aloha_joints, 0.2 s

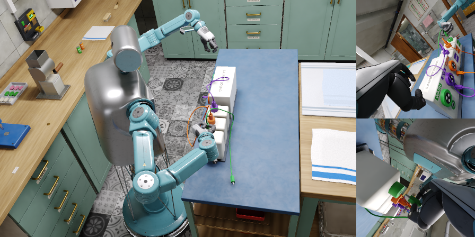R joints 115 115 -117 132 153 -56 -166, 328 -269 1080, 78 57 -27, -60 80 -3, 2, tips 18 37 105, 18 62 106, 6 45 63. L joints 78 42 -48 86 107 -72 -37, 544 142 1131, 9 -33 -94, -24 91 -34, 14, tips 17 -27 107, 17 -68 107, 6 -44 74. Torso joints 315. Base. Camera -39 -1258 2158, 17 70 -69, 92 -36 -15
[1.369, 0.730, -0.832, 1.506, 1.872, -1.257, -0.646, 0.15, 0.017, -0.027, 0.107, 0.017, -0.068, 0.107, 0.006, -0.044, 0.074, 2.009, 2.000, -2.041, 2.297, 2.672, -0.972, -2.893, 0.02, 0.018, 0.037, 0.105, 0.018, 0.062, 0.106, 0.006, 0.045, 0.063, 0.315, 0.000, 0.000, 0.000]

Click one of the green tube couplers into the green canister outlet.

[1.373, 0.730, -0.831, 1.507, 1.872, -1.259, -0.642, 0.15, 0.017, -0.027, 0.107, 0.017, -0.068, 0.107, 0.006, -0.044, 0.074, 2.027, 2.010, -2.065, 2.312, 2.634, -0.959, -2.903, 0.00, 0.021, 0.055, 0.092, 0.022, 0.043, 0.095, 0.006, 0.045, 0.063, 0.313, 0.000, 0.000, 0.000]
